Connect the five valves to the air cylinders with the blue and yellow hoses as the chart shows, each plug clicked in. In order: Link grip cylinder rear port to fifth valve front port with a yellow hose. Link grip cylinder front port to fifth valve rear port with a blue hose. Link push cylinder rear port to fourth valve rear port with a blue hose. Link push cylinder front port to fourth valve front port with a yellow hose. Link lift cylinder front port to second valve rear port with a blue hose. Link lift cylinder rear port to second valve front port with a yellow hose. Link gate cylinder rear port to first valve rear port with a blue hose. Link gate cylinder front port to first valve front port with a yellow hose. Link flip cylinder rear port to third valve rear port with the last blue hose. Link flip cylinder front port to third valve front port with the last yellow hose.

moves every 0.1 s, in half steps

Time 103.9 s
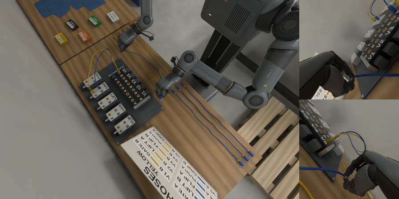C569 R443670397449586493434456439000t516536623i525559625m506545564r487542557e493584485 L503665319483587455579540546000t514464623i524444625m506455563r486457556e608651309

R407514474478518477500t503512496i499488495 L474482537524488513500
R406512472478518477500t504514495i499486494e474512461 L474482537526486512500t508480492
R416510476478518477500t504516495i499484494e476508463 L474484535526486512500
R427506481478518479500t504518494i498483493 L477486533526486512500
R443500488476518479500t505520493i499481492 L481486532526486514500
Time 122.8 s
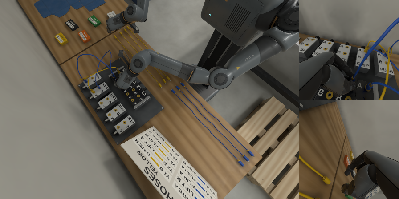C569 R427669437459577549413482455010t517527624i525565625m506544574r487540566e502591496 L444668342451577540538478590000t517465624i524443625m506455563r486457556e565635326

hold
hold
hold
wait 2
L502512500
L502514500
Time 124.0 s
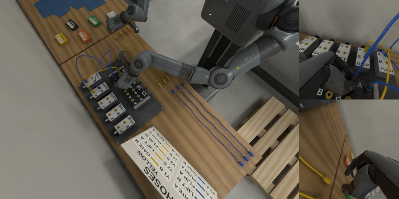C569 R427668437459577549413482455010t517527624i525565625m506544574r487540566e502592496 L444669342450577540538478590000t518466624i524444624m506455563r486457556e566635326

L501528498t503478491i498519491
L501528498
L500528500t501478492
hold
hold
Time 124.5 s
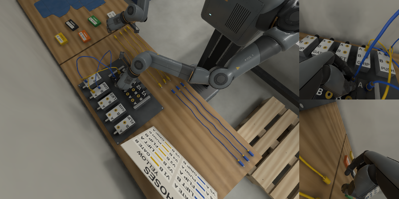C569 R427668437459577549413482455010t517527624i525565625m506544574r487540566e502592496 L444670341450577540538478590000t517466623i524444624m506455563r486457556e566636326

hold
hold
hold
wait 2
L502520500t504478492
L502512500
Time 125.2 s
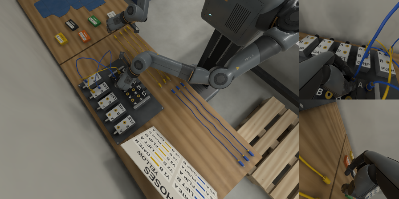C569 R427669437459577549413482455010t517527624i525565625m506544574r487540566e502592496 L444670341450577540538478590000t517466623i524445624m506455563r486457556e566636326

L502504500
L502498500
L502494500t504483495i499514494
Lt502494498i500505498
Lt500501500i500499500
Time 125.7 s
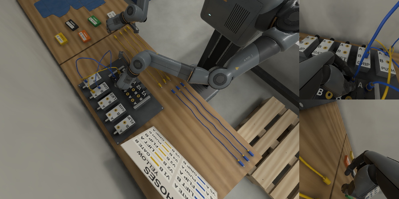C569 R426669437459577549413482455010t517527624i525565625m506544574r487540566e502592496 L444670341451578540538477590001t516467624i524443624m506455563r486457556e565636326

Lt500501500i500499500
Lt500502500i500499500
L500498500t501502500i500499500
Lt501506500i501495500m500500502r500501502
Lt501504500i501494500m500501505r500501505
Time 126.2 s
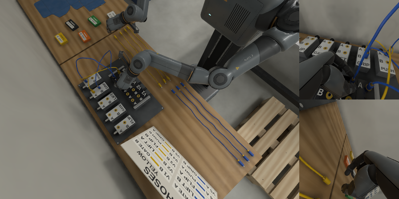C569 R427669437459577549413482455010t517527624i525565625m506544574r487540566e502592496 L444669341451577540538477590007t517471624i525439625m506455564r487458557e565635326

Lm500502507r500501505
Lm500501508r500501505
L502498500m500500506r500501505
L511490493i500499500m500499504r500501505
L519480485e514500474
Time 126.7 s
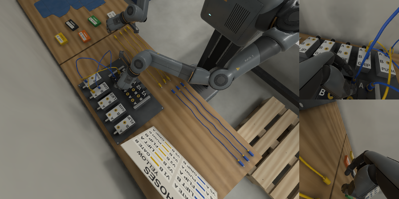C569 R426669437459577549413482455010t517527624i525565625m506544574r487540566e502592496 L445668341451577540538477590010t517473624i525435625m506456574r487460566e566636325

L528468479m500500501
L534454473
L544440468
L550434471497502497500
L562452482489504488500
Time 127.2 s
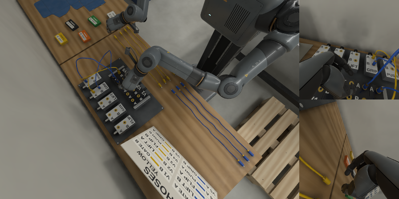C569 R427669436459577549413482455010t517527624i525565625m506544574r487540566e502592496 L456654334452579539538478590011t517473624i525435625m506456574r487460566e573636315

L571478494481506482500e523490467
L570504507476508477500e516490475
L564518515475510473500e509492485
L556524519475510473500e502494493
L554522517475508473500e499492494
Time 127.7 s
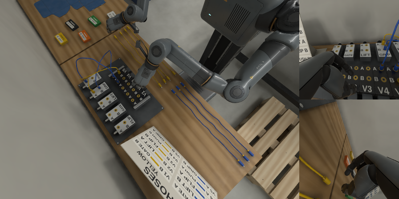C569 R427669436459577549413482455010t517527624i525565625m506544574r487540566e502592496 L474657336473594523541490591011t517473624i525435625m506456574r487460566e577634310

L551522514473508474500
L547520513473508474500
L540518512475510475500
L536516512475508475500
L534516510475508473500
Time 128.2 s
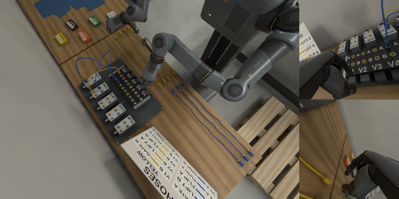C569 R427669436459577549413482455010t517527624i525565625m506544574r487540566e502592496 L487662338495600500546502589011t517473624i525435625m506456574r487460566e575632310

L532514511475508473500
L530512511475508475500
L528512512475508475500e477478508
L524512513475510475500e468448498
L524512513475510475500e459418494
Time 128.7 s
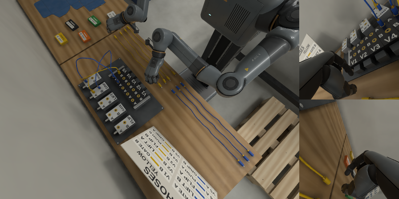C569 R427669436459577549413482455010t517527624i525565625m506544574r487540566e502592496 L495666340517596476555511583011t517473624i525435625m506456574r487460566e569625311

L525512510476508477500e456406499
L525512508476508477500e459416510
L523512509478506479500e464436521
L520510507483506482500e469448524
L517508508486504485500e477460522
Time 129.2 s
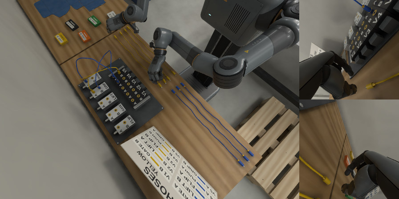C569 R427669437459577549413482455010t517527624i525565625m506544574r487540566e502592496 L502668340532584456562516577011t517473624i525435625m506456574r487460566e559606315

L514506505489504488500e481474521
hold
hold
hold
R501512498505500503500 L500512502497504497500e491496513
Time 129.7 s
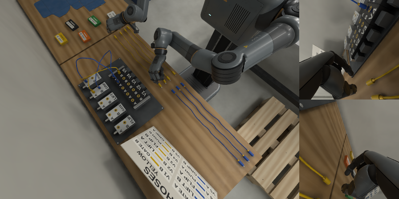C569 R427669436459576549413482454010t517527624i525565625m506544574r487540566e502592496 L503669341535581452564517575011t517473624i525435625m506456574r487460566e557602317

R503524497510502506500 L500522506492508494500e485490522
R503532497511502510500 L498530509488512493500e483490529
R505534495511500510500 L498534507487512491500e482490534
R505534495510500508500 L500534506490510492500e480494536
R505532497508500506500 L501530504493508496500e485498529
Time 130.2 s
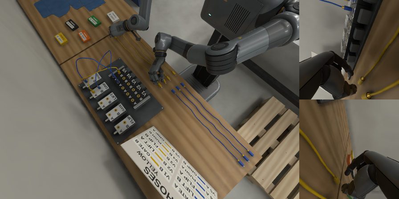C569 R427677436454568557414480454010t517527624i525565625m506544574r487540566e500604494 L503677342536573441572519567011t517473624i525435625m506456574r487460566e552600325

R504528499505500503500 L500526502e490506519
R502524500 L500522502
R500520500 L500520502500500500500
R500516500 L500516500
R500508500 L500510500
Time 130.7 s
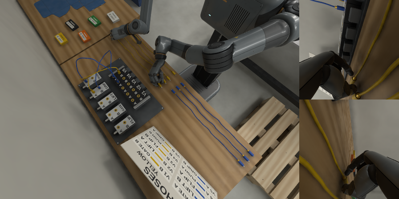C569 R428682435453567558414480453010t515528623i525565625m506544574r487540566e500610493 L502682342535572440573519566010t516472624i525435625m506456574r487460566e551602328

hold
R500504500t502500500
hold
Rt502503500i500497500 Lt501498500i500502500
Rt502504500i500495500 Lt501495500i500504500
Ri500494500
Rt501504500i499493499 L500502498t501495500i500504500
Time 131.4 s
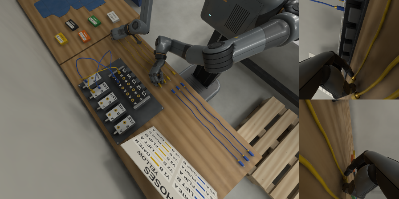C569 R428682435453567557414480453006t516531623i525563626m506544574r487540566e500610493 L503683342535572440573519566005t516469624i525438625m506456574r487460566e551602328

Rt500504500i499492499 Lt501496500i500504500
Rt500503500i499492499 Lt501496500i500504500
Rt500504500i499493499 Lt500496500i499505500
Rt500504500i499495499 Lt500498500i500504500
Rt501502499i500494498 Lt501497499i500504498
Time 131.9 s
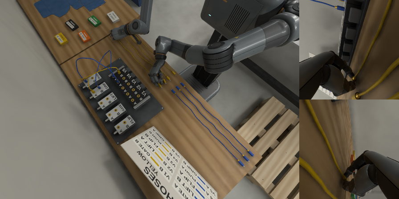C569 R427682435453567557414479453000t516535624i525559626m506544574r487540566e500610493 L502682342535572440573520566000t516465624i525441626m506456574r487460566e551602328

Rt501506498i499490496m500500498r500500498 Lt501493498i499508497m500500498r500500498
R500502502t502509497i499486495m500500497r500500497 L502500500t501490496i499511495m500500497r500500497
R500486502e498482500 L500482500t501491497
R502464501m500500497r500500497e496466501 L500460500i499509497m500500497r500500497
R506440492500496502500i499491497m500500497r500500497 L500442494500504500500t503495499i500505499m500500497r500500497e499444490
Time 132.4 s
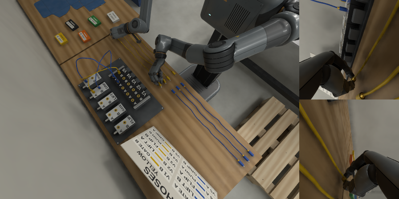C569 R427679435453567557414480453000t516535623i524556625m506544571r487540563e499607494 L502679342535572440573519566000t515464623i524442624m506456571r487460563e551600327

R516434483499490502500t502506499i500494498m500500497e503472505 L504436484499510502500t503496499i500504499m500500497e504424484
R535446466497480503500t502504499i500495498m500500497r500500497e509452510 L507446469497518505500m500500497r500499498e513418478
R550466452495470503500t502505499m500500497r500501498 L510466456498524507500e524436463
R554482443493466504500 L510480450498526509500t501496499r500499499e530450457
R555494441493464504500t501507498i499493498m500501499r500501499 L510490448498528509500t501495499
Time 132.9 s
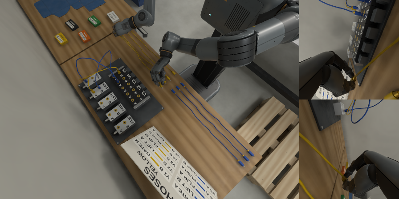C569 R437667425441567544426476438000t516534624i524557625m506544567r487541559e501596496 L504667333521572434582524552000t517464623i525442625m506456567r487459560e556582319

R554498443493464504500t501508497i499492497m500501499r500501499 L510496450498528507500t501494499i499506498m500500499r500500499
R554498445493464504500t501509497i499491497m500501498r500501498 L510498450498528507500t501495499
R551502442493464504500t502509497i499490496 L508500449498530509500t501494498
R546506437493466504500t503510497i499489496m500500498r500501498 L508502449498530509500t502493498i500507498m500500499r500499499
R534510430493466504500 L506510449500528508500t502492497i499508497m500499498r500499498e541492459
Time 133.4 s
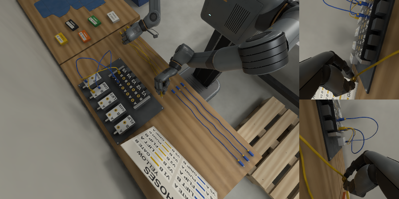C569 R450667409428567518451468419000t515535623i524556625m506545565r486543557e503597497 L506666320497572430591531528000t516464623i525442625m506456566r487459559e566574309

R514516426493468504500 L502520452500524506500t502492498i499510497e544514452
R480526431496480501500 L497532470499516504500t502491497i499511496m500499498r500499498e528540462
R452534442498492499500 L490542486i499510496e511558477
R450540457 L489544497t502492498i499508497e506560482
R462542472 L492540500t503495499i500504499e508558483
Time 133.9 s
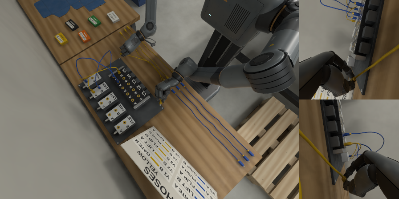C569 R445674391425566504464465413000t516535623i524556625m506545564r486543557e499613492 L504675313487571431593533517000t516464623i524443625m506455564r486457557e572584300

R478534485 L498530500t503496499m500501501r500501501e506546490
R490524492t502508498i499492497 L502522500t502497499i500503499e506534492
R497514497t501503499i500497499 Lt500499499i500502499m500500501
Rt500499500i500501500 L500504500t499500500i500500499m500499499r500499499
Ri500501500 Lt499501500i500499500m500499499r500499499
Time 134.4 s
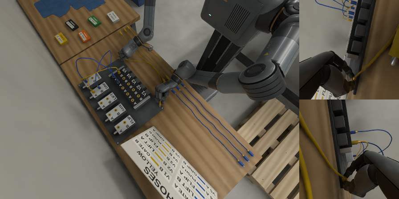C569 R442680389425566504464465413000t515534623i524557625m506545564r486543557e499619489 L504680313487571431593534517000t516465623i525441625m506455565r487458558e573592298

Rt500498500i500502500 Lt499502500i500498500
Rt500497500i500502500 Lt500502500i500498500
Rt501494500i501507500m500500502r500499502 Lt500505500i500496500m500501502r500501501
Rm500499505r500499505 Lt501505500m500501505r500501505
Rt501498500m500498507r500499505 Li500497500m500502507r500503507
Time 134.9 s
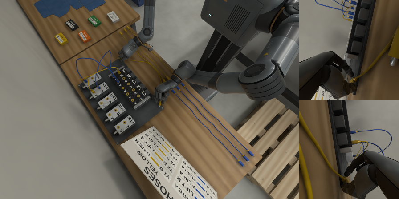C569 R442680389425566504464465413009t516529623i525563625m506544566r487542558e499619489 L504680313486571431593534517007t516470623i525438625m506456566r487458558e573592298

Ri500501499m500499507r500499505 Lm500501507r500502507
Rm500500506r500499505 Lm500500506r500501505
Rm500501504r500499504 Lr500500503
Rr500499503 Lr500500502
Lm500500501
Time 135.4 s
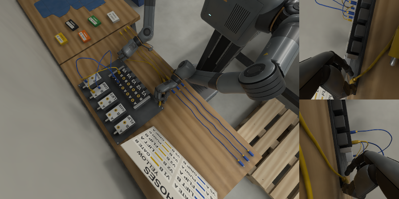C569 R442680389425566504464465414009t516529623i525564624m506544574r487540566e499619489 L504680313486571431593534517009t516471623i525436625m506456574r487460566e573592298

hold
R500500500500498502500r500500501
R500502502501496504500 L502502500494504501500e503512497
R501504504501492506500 L502504501488508501500e507526494
R501506504501492506500e503498503 L502506500486508501500e509528494
R500504502501494506500 L502506500490506501500
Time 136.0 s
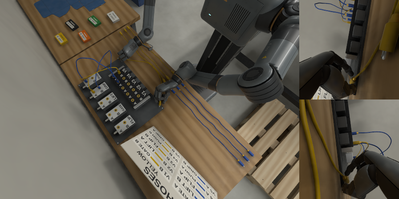C569 R442681390422563501470464412009t516529623i525564624m506544574r487540567e499618490 L504681313483567427593535510009t516471623i525436625m506456575r487460567e574596298

L502502500494504500500e505512497
hold
L500500500
Rt501501501i500499501 Lt501498500i500502500
Rt501504501i500497501 Lt501496500i500504500
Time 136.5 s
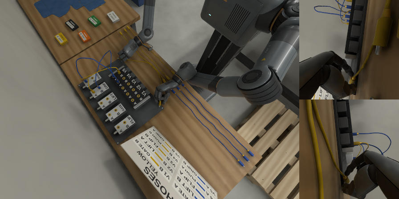C569 R442681390422562501471464411008t516529624i525564625m506544574r487540567e499618490 L504681313482565426593535508008t517471623i525437625m506456575r487460567e575597297

Ri500496500 Li500504500
Rt500506500i499494500 Lt500496500i500505500
Rt500506500i500494500 Lt500497500i500505500
Rt500506500i500495500 Lt500497500i500505500
Rt501505498i500495498 Li500504499
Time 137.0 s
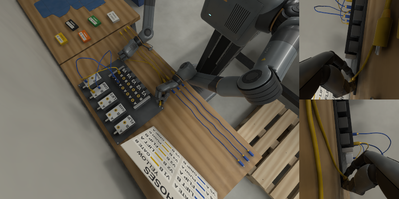C569 R442681390422562501471464411001t516534625i525559626m506544574r487540567e499618490 L504681313482565426593535508001t517467624i524442626m506456575r487460567e575597297

Rt502512496i499488495m500500498r500500497 Lt501490497i499511496m500500498r500500498
Rt502512495i499487494m500500497 Lt502482494i499517492m500500497r500500497
Rt501509497i499490496r500500497 Lt503480492i499519491
R502498501m500500497r500500497 L500498500t504479493i499520491m500500497r500500497
R505482505m500500497r500500497 L500484500t505483494i499517493m500500497r500500497
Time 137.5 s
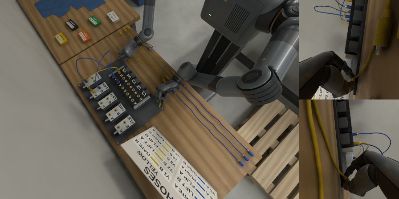C569 R442680390422562501471464411000t515535623i524558625m506544571r487540563e499618490 L504681313482565426593535508000t514465623i524444625m506456571r487460563e575597297

R510464508500500498500t503509498m500500497r500500497 L502466500502500501500t505487496i499514495m500500497
R521454517494504493500 L504456499507496504500i499514494m500500497r500500497e517470487
R534454527486510487500m500500497r500500497 L506454499517492508500m500500497e523470486
R539464533481516482500t503510496i499490496m500500497 L508460498523488511500m500500497r500499497
R537474534478518479500t503513496i499488496m500500497r500501497 L510468498528486512500
